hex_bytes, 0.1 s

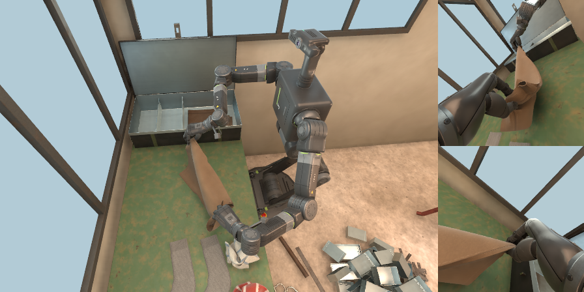R -157 944 811, -36 93 -4, -93 -36 -11, 0, tips 15 39 125, 22 51 126, 5 51 126, -12 47 122, -28 49 109. L 14 984 431, -29 87 39, 53 49 -70, 4, tips 15 -36 124, 22 -54 126, 10 -56 128, -13 -47 122, -27 -49 109. Base. Camera 1933, 0 77 64, 100 0 0

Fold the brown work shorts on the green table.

7E57778317E78007FFFFF80080080080080080080080080080080080080080080082C82E828800800800FFF800800800800800800800800800800800800800800800800800800
